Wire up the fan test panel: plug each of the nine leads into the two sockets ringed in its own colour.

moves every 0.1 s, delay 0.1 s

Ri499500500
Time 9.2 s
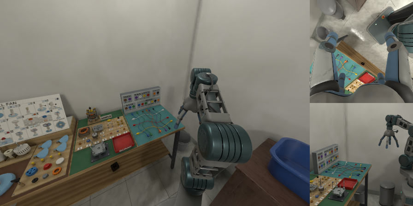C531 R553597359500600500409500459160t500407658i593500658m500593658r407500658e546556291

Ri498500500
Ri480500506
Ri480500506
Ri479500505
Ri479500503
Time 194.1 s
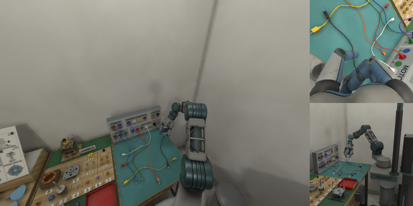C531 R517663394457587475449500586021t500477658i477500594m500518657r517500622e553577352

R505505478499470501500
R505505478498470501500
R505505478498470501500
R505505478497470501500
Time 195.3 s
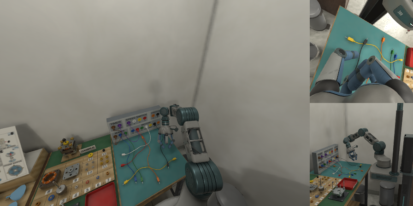C531 R524668371502582443400500496021t500477658i477500594m500518657r517500622e546585355

hold
hold
R500503495498500500500
R500506488496499499500
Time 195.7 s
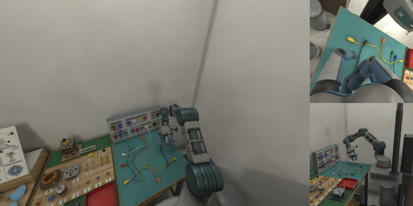C531 R524668371503582443400500495021t500477658i477500594m500518657r517500622e546585355

R500512478494498499500e501510499
R501517469493497499500e502515497
R502521466492496500500
R501523468492497500500
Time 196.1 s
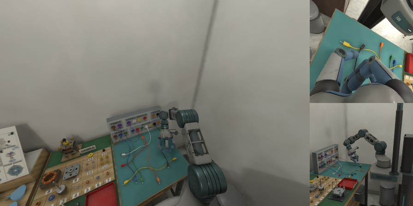C531 R524673362505577437400501493021t500477658i477500594m500518657r517500622e546589354

R500523476494498500500
R501522485
R501516493
R500510498500500500500
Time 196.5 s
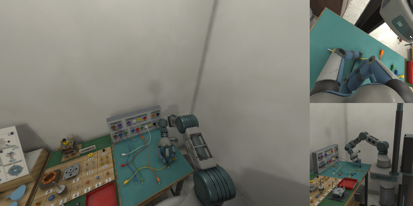C531 R525682352508572431401500489021t500477658i477500594m500518657r517500622e547597352

R499505500
hold
hold
hold
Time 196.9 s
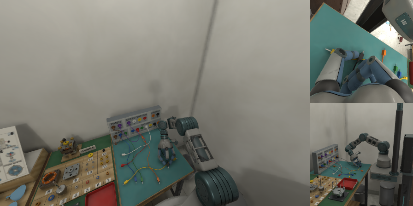C531 R525685351508572431401500489021t500477658i477500594m500518657r517500622e547600352

hold
Rt500507500m500492500
hold
Rm500491499
hold
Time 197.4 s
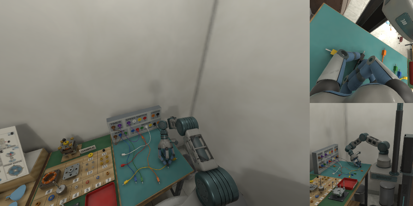C531 R525685351508572431401500489010t500483658i477500594m500512657r517500622e547600352

Rt500503499m500492497
Rt500504499m500490496
Rt500506498m500487494
Rt500507497m500486493
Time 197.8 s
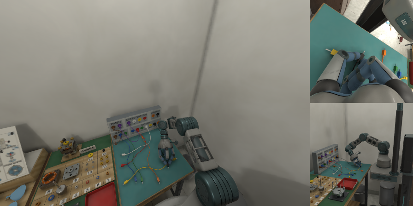C531 R525685351508572431401500489008t500482659i477500594m500509657r517500622e547600352

Rt500509495m500486492
Rt500511494m500487492
hold
hold
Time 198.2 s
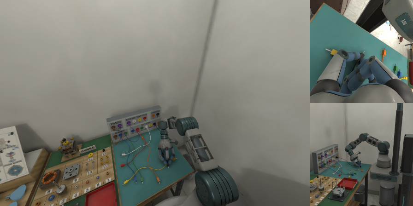C531 R525685351508572431401500489007t500483658i477500594m500508657r517500622e547600352

hold
R500496500
R500491500
R500484501500501500500
